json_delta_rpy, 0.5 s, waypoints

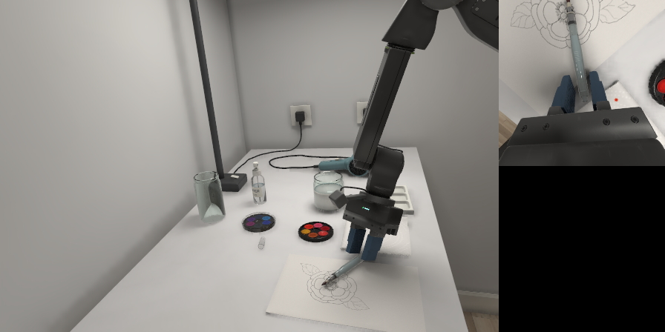R 381 68 23, 26 38 -89, 83 -56 0, 26. Camera 346 717 457, 34 -88 -34, -94 -32 -12

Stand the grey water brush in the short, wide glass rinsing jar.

{"arm": {"position": {"x": 0.3, "y": -0.9, "z": 9.0}, "rotation": {"roll": 0.2, "pitch": -0.4, "yaw": 0.0}, "grip": 0.00}}
